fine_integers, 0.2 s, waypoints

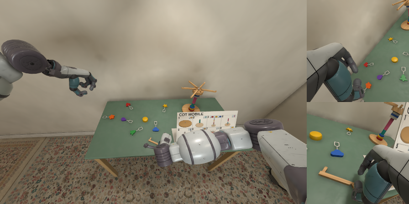R 489 -83 53, 16 9 -98, 84 -53 9, 8, tips 24 38 133, 26 78 135, 9 54 92. L 618 331 446, 1 1 -100, -92 39 0, 8, tips 24 -38 133, 26 -78 135, 9 -54 92. Base. Head -2 43. Camera 160 -3 789, 73 -3 -69, -4 -100 0
48908,-8276,5309,-27301,-15254,-2825,765,2415,3799,13318,2612,7819,13542,886,5389,9244,61840,33135,44559,-17296,26110,31,755,2394,-3805,13301,2644,-7821,13524,864,-5380,9245,0,0,0,-416,7563

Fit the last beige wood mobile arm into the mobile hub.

49439,-7546,4210,-27308,-15237,-2822,797,2425,3775,13317,2579,7805,13540,886,5401,9215,61840,33116,44552,-17297,26110,32,745,2388,-3815,13300,2642,-7811,13526,864,-5384,9259,0,-4,1,-410,7563
